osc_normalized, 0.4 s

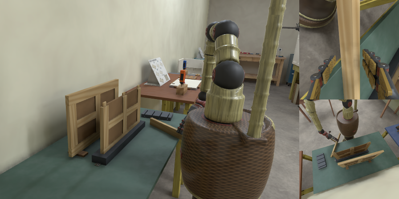R 137 -360 38, 48 42 -77, 58 51 64, 66. Base. Camera 350 959 627, 1 -96 -28, -100 -2 4

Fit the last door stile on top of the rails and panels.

[0.189, -0.155, 0.021, -0.448, 0.518, -0.002, 0.36, 0.000, 0.000, 0.000]
